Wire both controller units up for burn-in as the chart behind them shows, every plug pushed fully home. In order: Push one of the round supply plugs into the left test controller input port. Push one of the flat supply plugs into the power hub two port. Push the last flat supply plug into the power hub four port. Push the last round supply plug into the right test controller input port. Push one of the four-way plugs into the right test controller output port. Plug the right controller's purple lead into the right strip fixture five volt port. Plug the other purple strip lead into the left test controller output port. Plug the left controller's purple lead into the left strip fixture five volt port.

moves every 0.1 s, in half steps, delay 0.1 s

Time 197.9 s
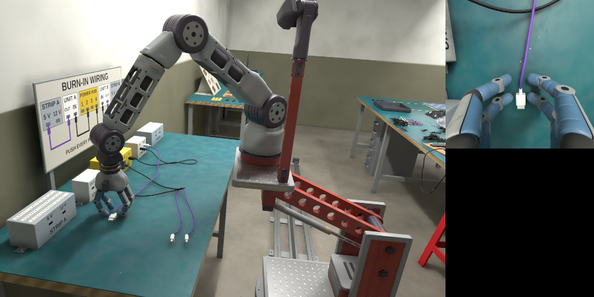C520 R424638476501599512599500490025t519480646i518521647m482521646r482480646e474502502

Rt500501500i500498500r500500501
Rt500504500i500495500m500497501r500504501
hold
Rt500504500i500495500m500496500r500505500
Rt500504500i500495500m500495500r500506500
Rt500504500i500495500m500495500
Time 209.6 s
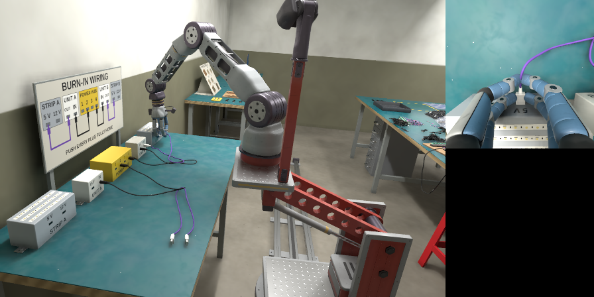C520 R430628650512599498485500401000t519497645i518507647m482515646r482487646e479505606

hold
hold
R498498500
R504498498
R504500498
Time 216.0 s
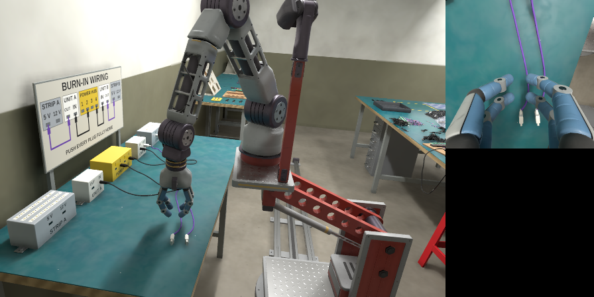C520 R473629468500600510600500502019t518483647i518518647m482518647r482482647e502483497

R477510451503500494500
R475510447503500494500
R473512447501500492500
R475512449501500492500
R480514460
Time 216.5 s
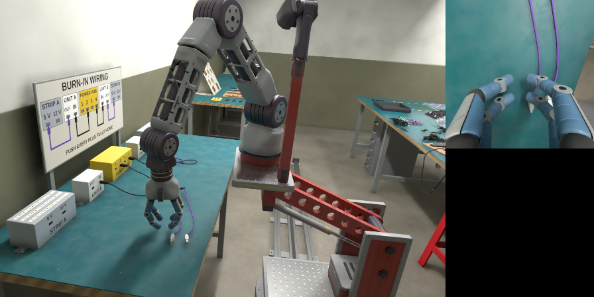C520 R466632455506599511600494502019t518483647i518518647m482518647r482482647e497491490

R489516473500500498500
R497514486
R505508494
R510502499500500498500
R512498501501500494500
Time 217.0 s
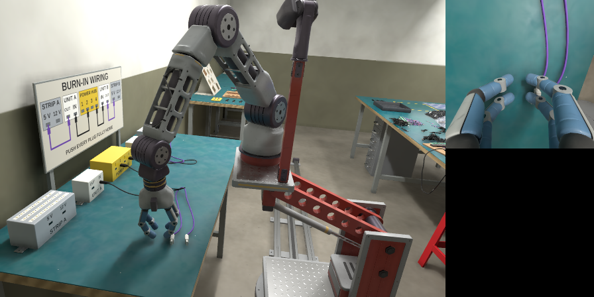C520 R465635450508599512600492502019t518483647i518518647m482518647r482482647e494496486

R514496501499500486500
R514498501500500482500
R516502502500500478500
R518504500500500476500
R520508500500500480500
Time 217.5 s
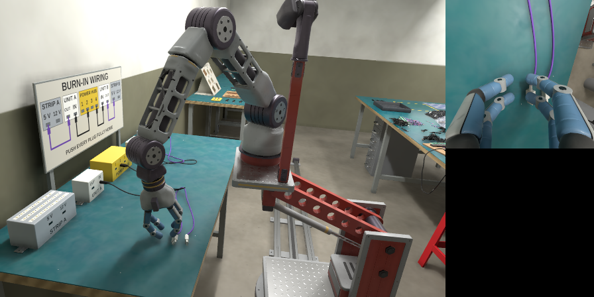C520 R470635450523597512597477502019t518483647i518518647m482518647r482482647e492498486

R522508500501500486500
R526504503
R526502503
R520502502497502508500
R512504501494502518500
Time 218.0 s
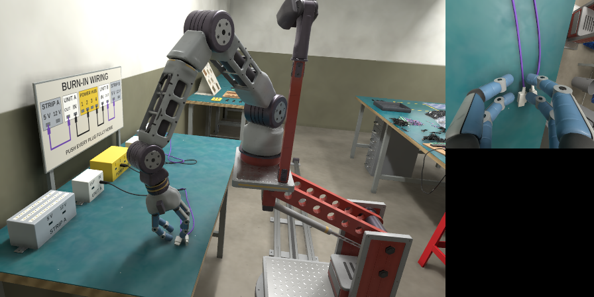C520 R476636450530595512595470502019t518483647i518518647m482518647r482482647e491499485

R510506501491502525500
R508510501489502531500
R506512501489500531500m500500499
R506514501489500527500
R504512500494500516500r500498501
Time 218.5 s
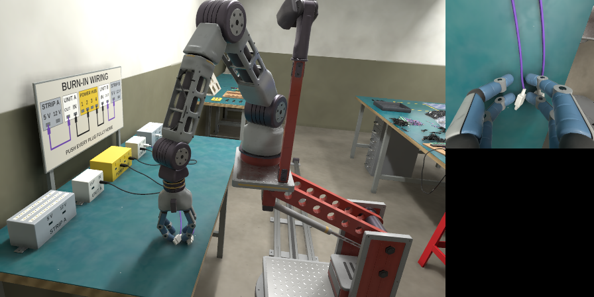C520 R477638450506600503600494502019t518483647i518518647m482518646r482484646e499493485

Rt500499500
R500510500500500500500r500497501
Rm500500501
Rr500496502
R500506500m500501501
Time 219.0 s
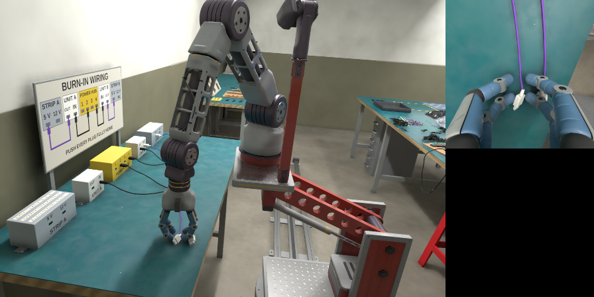C520 R478639450501600501600499502019t519482646i518517646m482517646r482484646e502491485

R500488500
R499468506i500501500r500496502
R495460528504500500500r500499500
R491466551508500501500r500501499
R490478563510500501500r500502499
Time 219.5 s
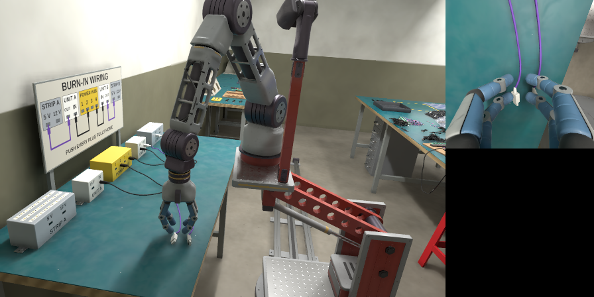C520 R477632454501600503600499502020t519482646i518518646m482518647r482480647e503487489

R492488563510500501500
R493496554508500501500
R494498538
R496500520
R499500506502500500500
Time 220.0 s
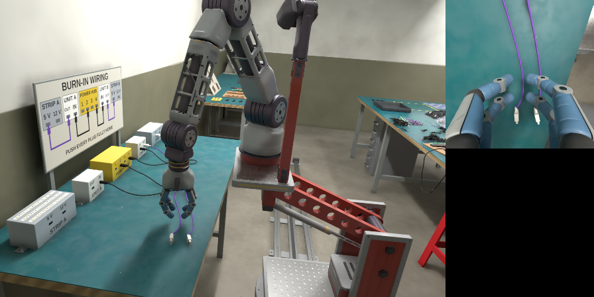C520 R475630468500600509600500502020t519482646i518518646m482518647r482482647e502483496

hold
hold
R490504483500500498500
R477506466502498496500
R469510453503498494500
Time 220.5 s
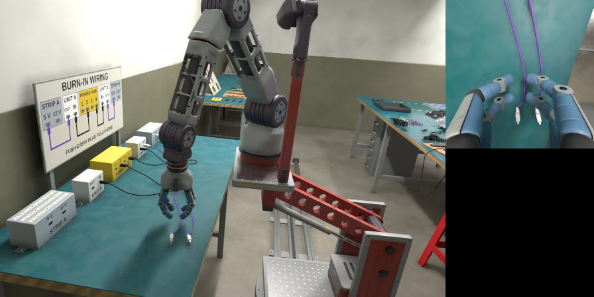C520 R473630466501600510600499502020t519482646i518518646m482518647r482482647e502484496

R467510448503498494500
R465512448503498494500
R467512448503498494500
R474514459501498494500
R483516472500498496500
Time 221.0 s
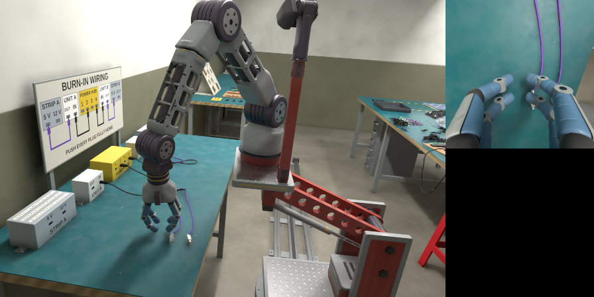C520 R465633452506599513600493504020t519482646i518518646m482518647r482482647e496493488

R493514487
R504510496
R510500501498500498500
R512496501501500494500
R514496501501500488500
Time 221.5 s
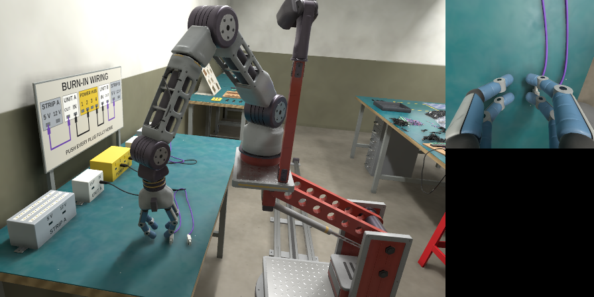C520 R465635450509599513599490505020t519482646i518518646m482518647r482482647e494496486

R516498500500500482500
R516502500500500478500
R518506502502500476500
R520508502502502480500
R522508502501502488500
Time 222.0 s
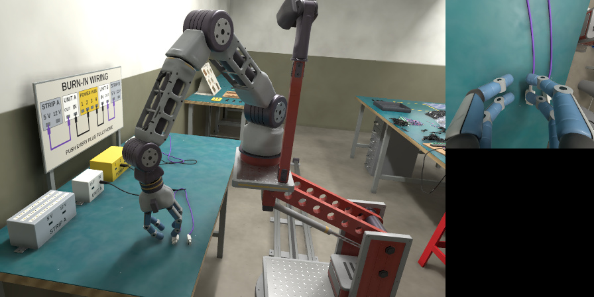C520 R470636450526596514596473505020t519482646i518518646m482518647r482482647e491499485

R526504503501500494500
R528502503
R520502502497500508500
R512504501494502518500
R508506501489502525500m500499500
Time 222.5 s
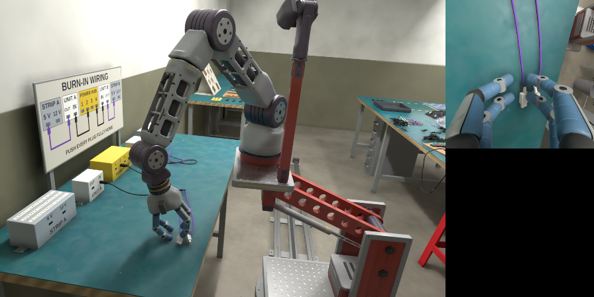C520 R476637451526596513596473504020t519482646i518518646m482519647r482482647e492499485

R508512501487500529500
R506516503489500531500
R504518502489502527500m500495500
R502516500492502517500
Rm500493499
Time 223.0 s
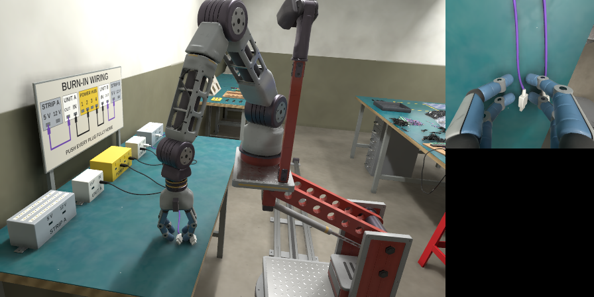C520 R477638451503600502600497505020t519482646i518518646m482521647r482484646e500492486

R498512500502500502500m500494500
Rm500494500r500499501
Rt500501500i500499500m500496500r500500501
R498514500498500502500t500505500i500495500m500494500r500504501
R498514500496500502500
Rt500504500i500495500r500504500
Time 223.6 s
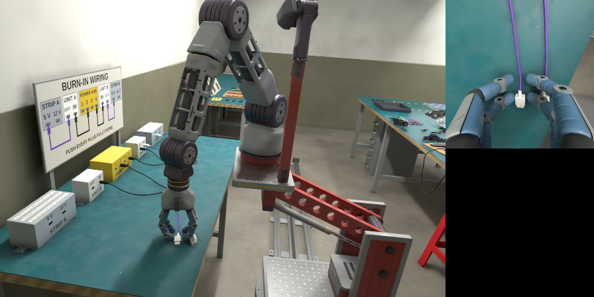C520 R477638451501600500600499505017t519484646i518517646m482519647r482484646e501491486

Rt500505500i500495500m500499500r500499500
Ri500495500
Rt500505500i500495500
Rt500505500i500495500m500499500
Rt500505500i500495500
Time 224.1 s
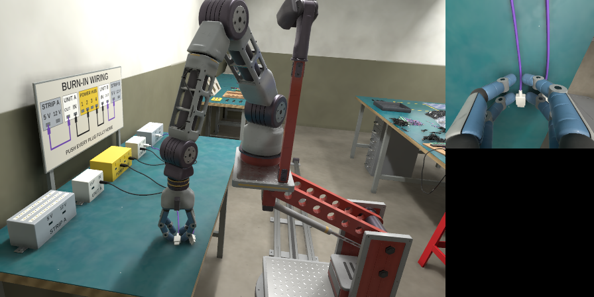C520 R477638451500600499600500505007t519487647i518510647m482518647r482484647e501491486

Rt500506500i500495500
Ri500495500
Rt499506500i500495500
Rt499507499i500494500
Rt499508499
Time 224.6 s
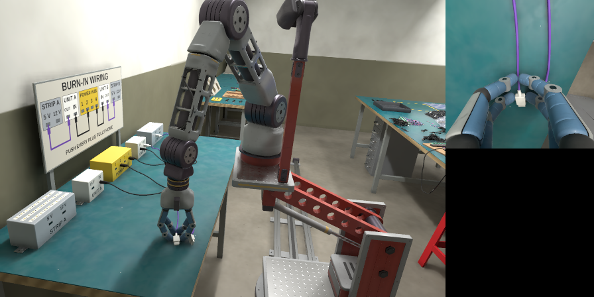C520 R476638451500600500600500505000t519490648i518505647m482517647r482484647e501491486

hold
Rt500509498i500497499
Ri500494497m500498499r500502499
Rt500518491i500477487m500480492r500520492
Rt500529483i500463474m500465481r500534481
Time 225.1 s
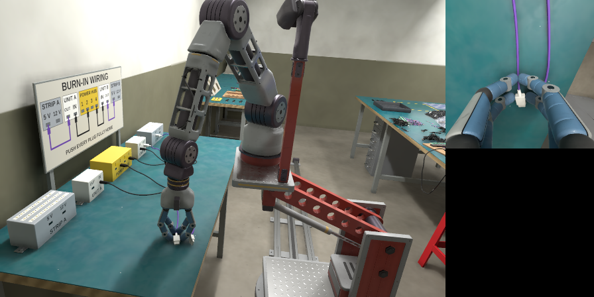C520 R476638451499600500600501505000t519490649i518504648m482517647r482484647e501491486

R506518503496500496500t499534477i500456464m500459473r500541473
R506518503494500495500
R504518502492502495500
Ri500459466m500461474
Rt500532479
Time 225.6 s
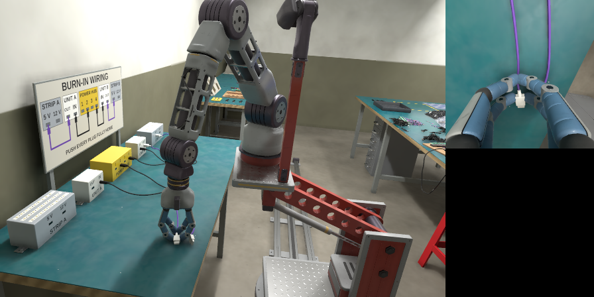C520 R476638451500600497600500505000t519493647i518501647m482514645r482486646e501491487

R504518500498500498500
hold
hold
R504490502
R499462506496506498500
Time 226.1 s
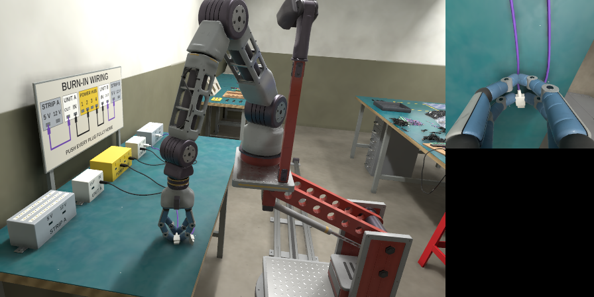C520 R476638451500600497600500505000t519493647i518502647m482514646r482486646e501491487

R478432522496522500500
R456422542498538500500
R440438556496556500500
R434462562496570502500
R432482560498576502500
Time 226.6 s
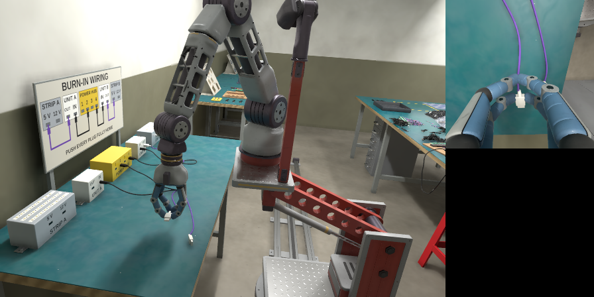C520 R469623459500600494598499478000t519493647i518502647m482514646r482486646e502480501

R436494556498576504500
R436502554498576504500
R437500552498576504500
R433502550500576504500
R433502550500576504500
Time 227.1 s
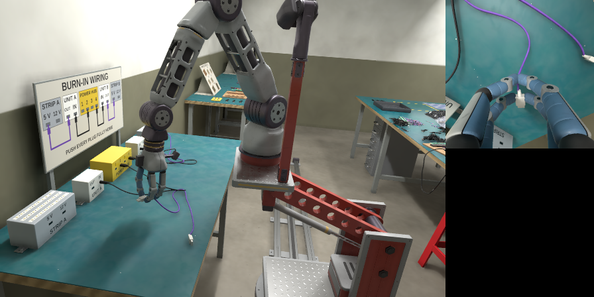C520 R451621474493600494559499419000t519493647i518502647m482514646r482487646e496479510

R429504549499576506500
R427506551501574506500
R420522552502566504500
R418538552500554504500
R419538542500536502500
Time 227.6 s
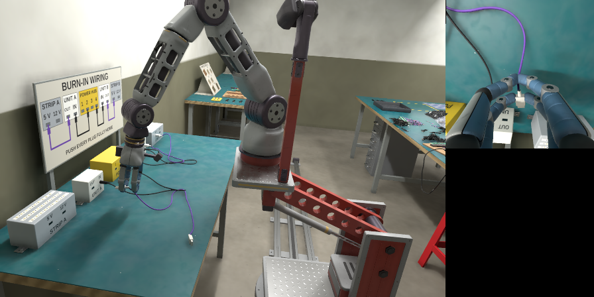C520 R431623488487599501495500400000t519493647i518502647m482514646r482487646e486483515

R427526529502518502500
R440516516
R459506508500502502500
R480502504
hold
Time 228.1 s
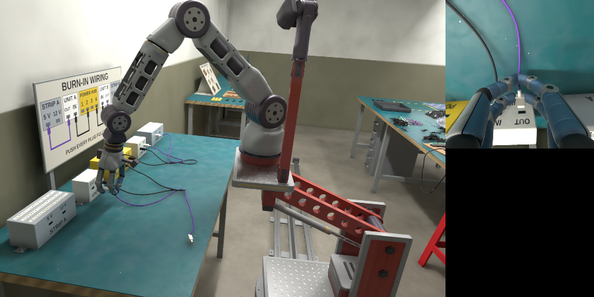C520 R413630495487599503478500403000t519493647i518502647m482514646r482487646e474492517

R500500500
R500500500
hold
hold
hold
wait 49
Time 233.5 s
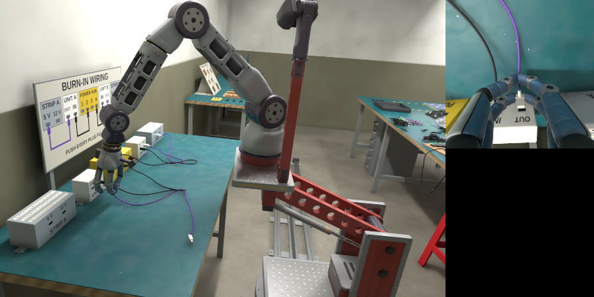C520 R412630496486599503478500403000t519493647i518502647m482514646r482487646e474493518

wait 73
R494502499504500500500
R490502499508498499500
R490502499
R490500501502500500500
R490500501
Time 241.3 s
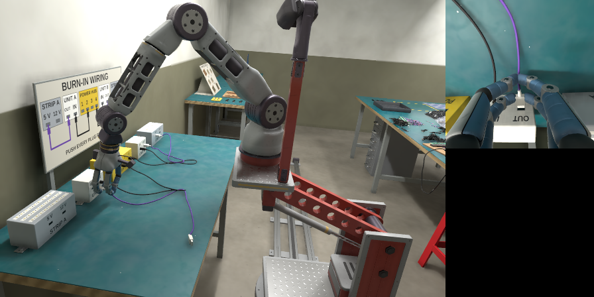C520 R411630496487599507479504402000t519493647i518502647m482514646r482487646e473494516

R490500501
R492500501
R492500501
hold
hold
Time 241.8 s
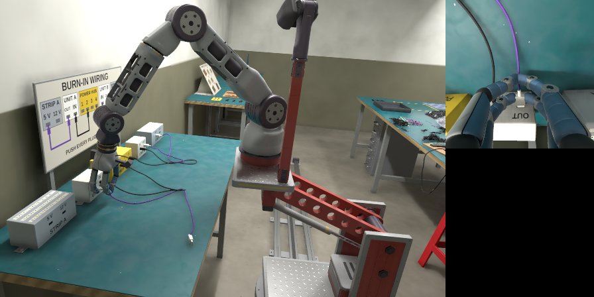C520 R409630496487599507478504402000t519493647i518502647m482514645r482486646e472495517

hold
R494498501
R490498501
R486500501
R486500503
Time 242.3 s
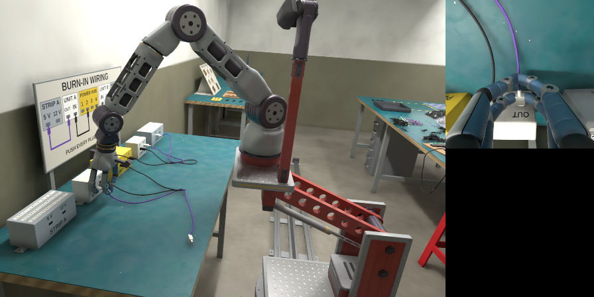C520 R408630496487599507478504402000t519493647i518502647m482514645r482487646e472495517

R484498502
R482498502
R486500501
hold
hold
R498498500
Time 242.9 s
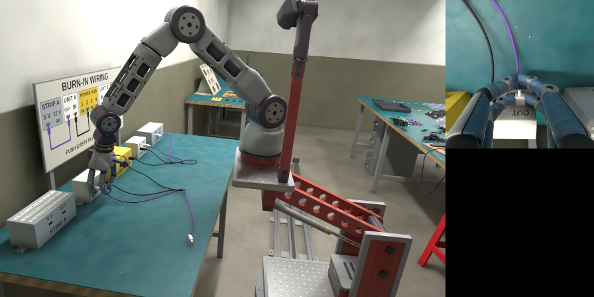C520 R407630496487599507478504402000t519493647i518502647m482514645r482487645e471496517

R506498499
R506500499
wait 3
Rt499528482i500462471m500464478r500536478
R502500500t499513492i500482487m500479490r500521490
Rt500495498i500508498m500498499r500502499
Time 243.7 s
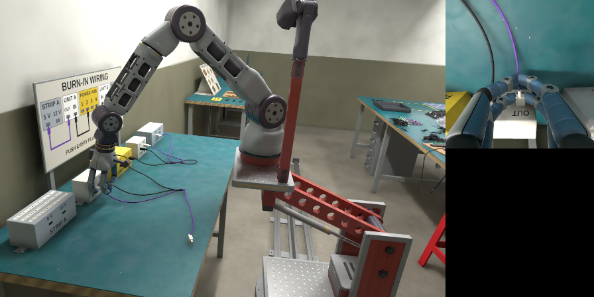C520 R407630496486599507478504402000t519493647i518502647m482514646r482487645e472495517

Rt500488500i500517500m500506501r500494501
R502498498m500506501r500493501
R502496498m500505501r500494501
R502488500m500502500r500497500
R504480500i500502500r500500501
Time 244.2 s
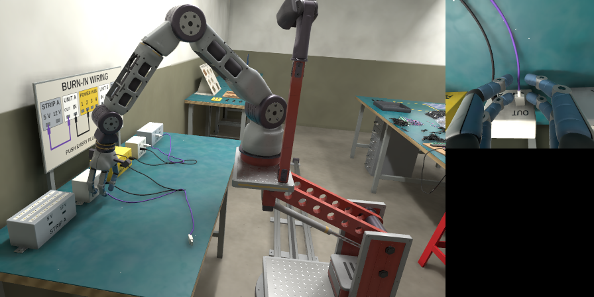C520 R408630496487599507478504402018t519482646i518516647m482519647r482481646e472495517

R510472499m500499500r500501500
R514468497
R514472497
R510482497
R506492499
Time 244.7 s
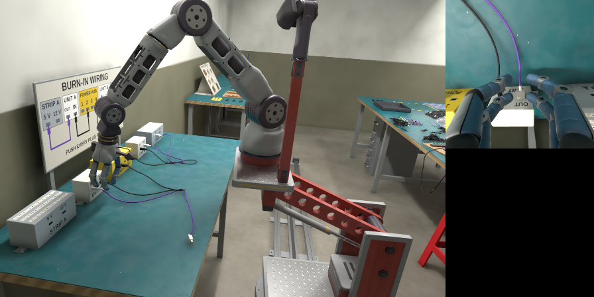C520 R410623496486599507478504402023t519481647i518519647m482520647r482480647e477490518

hold
hold
hold
R522484496500498500500t500502499i500498499m500497499r500502499
R547468491500492500500t500505499i500492498m500492498r500508498
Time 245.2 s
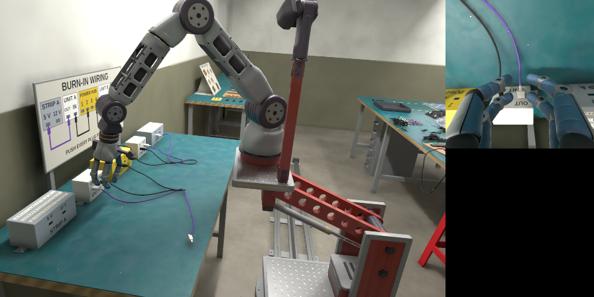C520 R412622495487599507478504402023t519481647i518519647m482519647r482480647e477489518

R572464483500470496500t500501500i500499500m500498500r500502500
R587476478499446492500t500504499i500495499m500495499r500505499
R589486477499432490500t500498501i500503501m500503501r500498501
R579494476501424490500r500498501
R573498475501422488500i500503501
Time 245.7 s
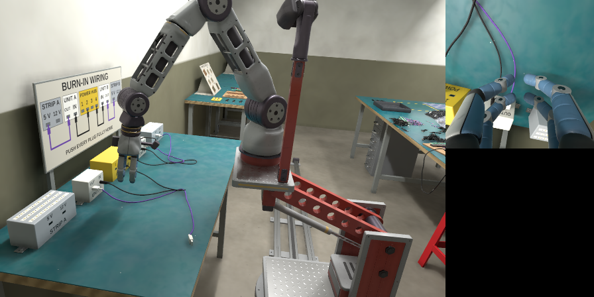C520 R432615490490599501521504402016t519484646i518516646m482515646r482485646e490479519

R571498473503422488500
R569500473505422490500
R569498471505422490500
R569498471507424491500
R567500469509424493500
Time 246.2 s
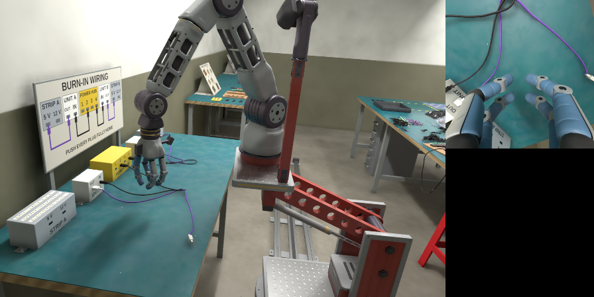C520 R452614483498600501581502441019t519482647i518518647m482517647r482483647e498476516

R566500466509422493500
R566502462509422495500
R568514461508426497500
R570532461508432497500
R559552468504452498500
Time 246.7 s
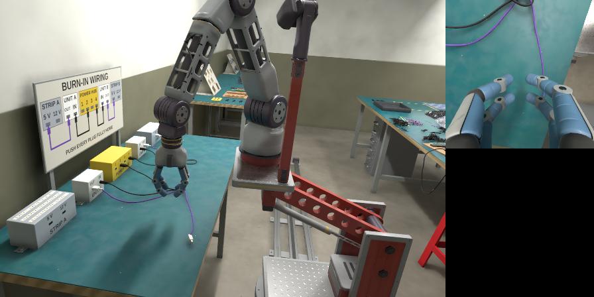C520 R468615474499600508600501502019t519482647i518518647m482517647r482483647e506475508

R547562476500472500500
R532556485500486500500
R521538490500492498500
R509520495
hold
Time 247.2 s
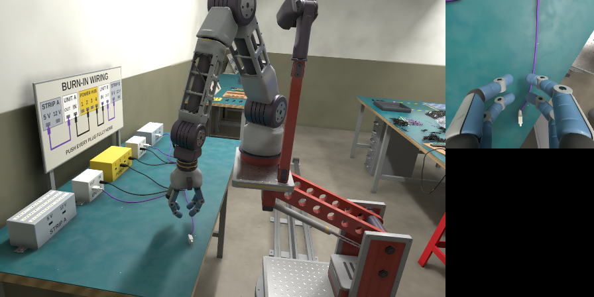C520 R480629468497599510596499529019t519482647i518518647m482517647r482483647e506481496

hold
hold
R496502481
R492506461502500498500
R491510449503500494500
R490510443503500494500
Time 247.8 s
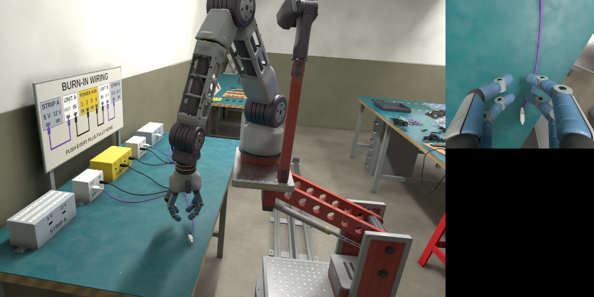C520 R479630464498599511596499529019t519482647i518518647m482517647r482483647e505484493

R488510441503500494500
R490510443503500494500
R490514455502500496500
R495516469
R499514486500502498500
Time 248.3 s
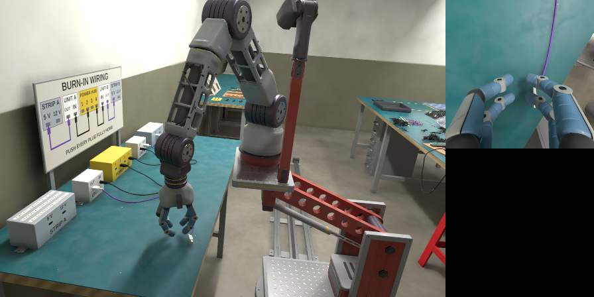C520 R477633449503599513595493529019t519482647i518518647m482517647r482483647e503492485

R504508496
R508502503500500498500
R514496505501498494500
R514496505503500488500
R514498505506500482500
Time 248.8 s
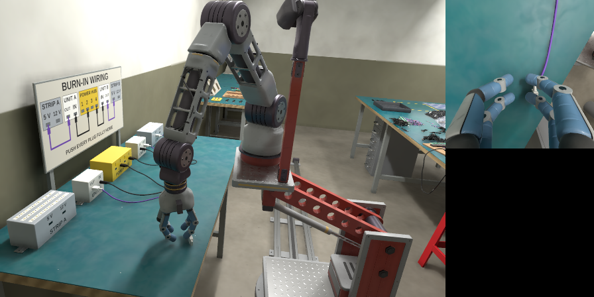C520 R478635448505599514595491529019t519482647i518518647m482517647r482483647e502493483

R516502506508500477500
R518506506509500475500
R520508506506500479500
R520508506503500486500
R521504506
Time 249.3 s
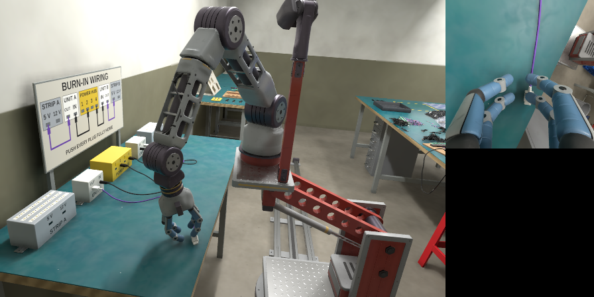C520 R483636450525595520591470528019t519482647i518518647m482517647r482483647e498497481

R523502508
R521502508495502506500
R516504506490502515500
R512506503483502524500
R510510503481502528500
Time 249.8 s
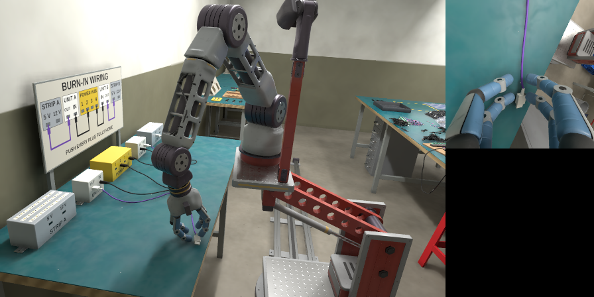C520 R489637451522596517592474528019t519482647i518518647m482517647r482483647e501495482

R506512505481502528500
R506516503482500524500
R504512500488500515500r500497501
R502510500
hold
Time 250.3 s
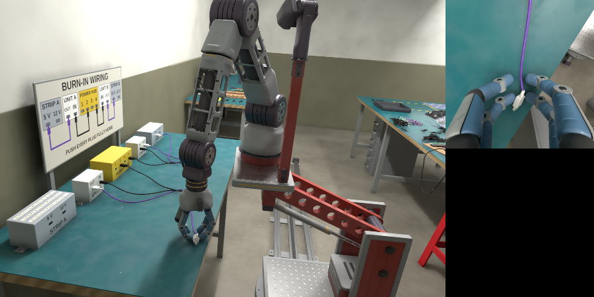C520 R489638452501600502596499529019t519482647i518518647m482518646r482484646e508489484

Rr500496501
Rt500502500i500499500m500500501r500499501
Rt500505500i500495500m500496501r500503501
hold
Rt500506500i500495500r500504500
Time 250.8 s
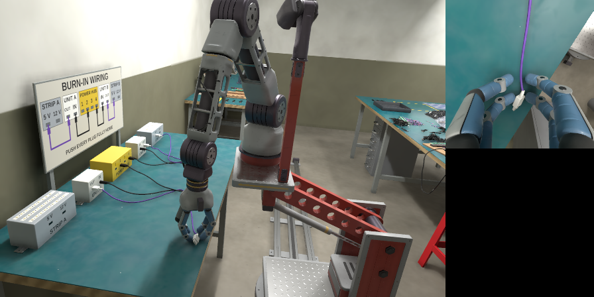C520 R489638452500600501596500529017t519483647i518516646m482517646r482484646e508489484

Rt500505500i500495500m500495500r500505500
Rt500505500i500495500m500494500r500506500
Rt500505500i500495500
Rt500505500i500495500m500497500r500505500
Rt500505500i500495500m500499500r500501500
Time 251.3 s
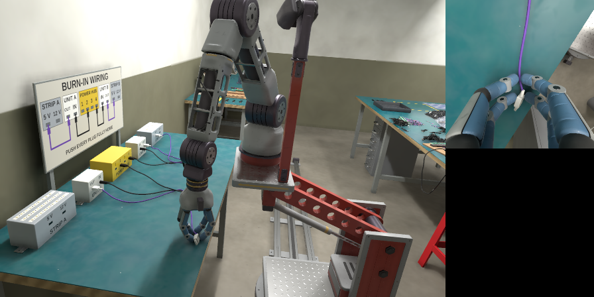C520 R490638452500600501596500529001t519492647i518509647m482516647r482487647e508489485

Rt500506499i500494499
Rt500507499i500493499
Ri500492499
Rt500504498i500495498m500497499r500503499
Rt500516492i500478489m500480491r500520491
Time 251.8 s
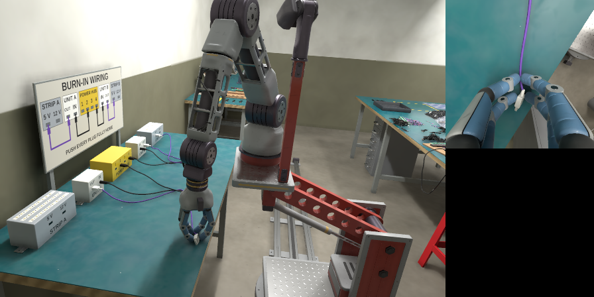C520 R489638452500600501596500529000t519494648i518509648m482516647r482488647e508489484

Rt500527483i500464476m500465480r500535479
Rt500534477i500455466m500458471r500541470
Ri500457467m500460473r500538472
Rt500530479
Ri500458468r500537473
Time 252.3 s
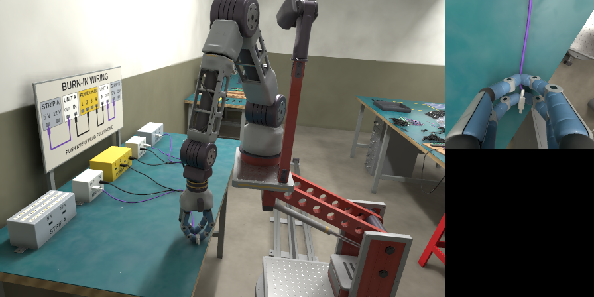C520 R489639452500600502596500529000t519497646i518506646m482511645r482494645e508489484

hold
hold
hold
R494484501500502498500
R484462502503508494500
R455462506503522486500
